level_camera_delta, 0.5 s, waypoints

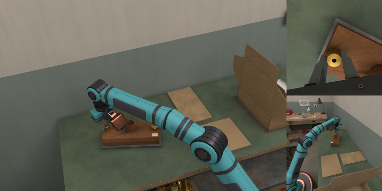R -270 1044 1122, 0 100 -1, 80 0 60, 29. Base. Camera 1138, -5 61 79, 100 8 0

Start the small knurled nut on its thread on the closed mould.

R500508500500500500489 B500500500
